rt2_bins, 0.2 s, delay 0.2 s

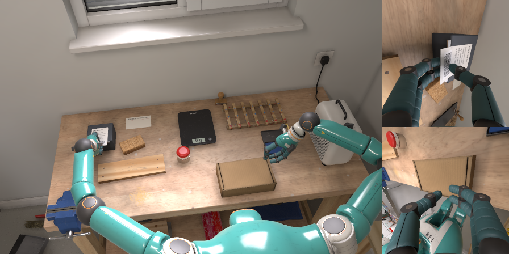R 434 -170 1035, 0 51 -86, -1 -86 -51, 13, tips 0 -15 146, 12 14 146, -12 14 146. L 669 546 968, 64 -1 -76, 76 -1 64, 11, tips 0 15 145, 12 -15 146, -12 -11 147. Base. Camera -310 202 2194, 64 -5 -77, -13 -99 -4

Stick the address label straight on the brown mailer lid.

0 128 128 128 128 128 128 229 128 128 128 128 128 128 128 128 128 127 128 129 128 128 128 255 128 126 129 128 130 129 128 129 128 128 128 128
